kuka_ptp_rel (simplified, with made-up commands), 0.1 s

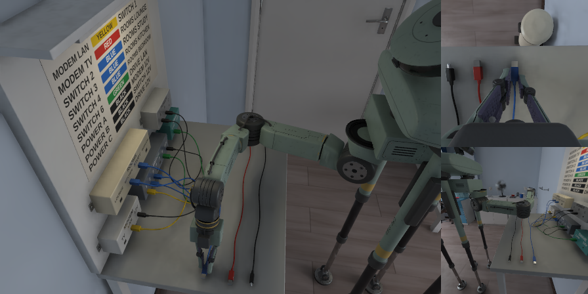R joints 23 88 -81 106 92 -85 -5, 647 306 32, 0 26 -97, 100 -2 0, 14. Torso joints 599. Base. Camera 530 758 894, 12 -74 -67, -99 -16 0

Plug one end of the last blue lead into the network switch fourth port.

PTP_REL {A1 0.45, A2 1.31, A3 1.77, A4 -0.09, A5 1.14, A6 -1.32, A7 2.22}
GRIP(0.0)
SET_torso({t1 -1.4})
